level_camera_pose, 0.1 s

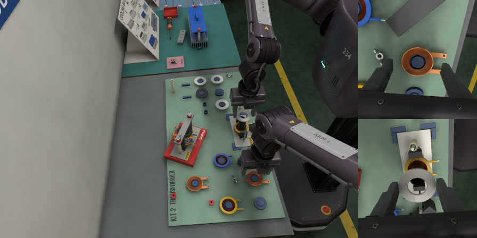R 178 752 591, 0 100 1, 100 0 3, 57. L 191 814 383, 0 100 1, 100 0 5, 73. Base. Camera 1659, -7 79 61, 100 9 0
R544688398500600501600500503057 L548703346500600501600500505073 B500500500

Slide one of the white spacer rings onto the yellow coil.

R545691398500600500600500505048 L548705344500600500600500505073
